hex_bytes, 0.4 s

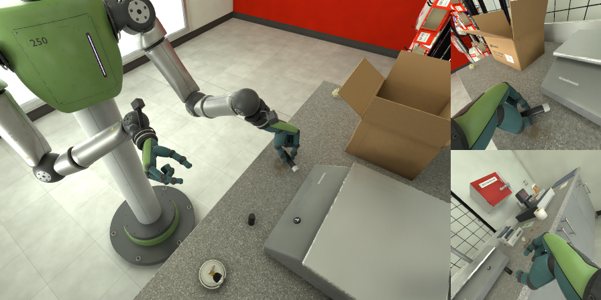R -119 493 377, 93 22 -31, -32 0 -95, 21, tips 15 22 124, 15 72 125, 6 43 75, -10 40 66, -21 39 60. L 183 561 484, 17 91 -39, -92 1 -39, 4, tips 16 -32 125, 16 -58 126, 6 -44 63, -10 -41 56, -21 -41 51. Camera 597, -1 74 68, 100 2 0

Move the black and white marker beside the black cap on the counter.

8007FF800800800800C878008008008008008008008008008008008008008008008459128086827F8B44FFF8008008008008008008017F97F48037F37F9800800800
